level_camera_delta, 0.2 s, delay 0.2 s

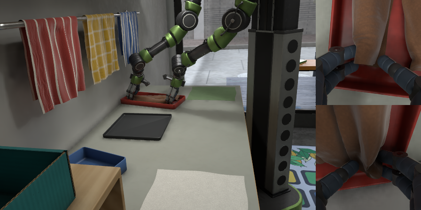R -184 479 1549, -36 93 2, -38 -13 -91, 24, tips 0 -21 145, 12 20 147, -12 20 147. L 43 480 1441, -33 94 9, 42 6 91, 24, tips 0 21 145, 12 -20 147, -12 -20 147. Base. Camera 515, -2 33 94, 100 6 0

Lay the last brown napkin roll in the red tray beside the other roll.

R501477502500500500502t500498500i500502500m500500500 L502478501504501501502t500500500i500500500m500500500 B500500500
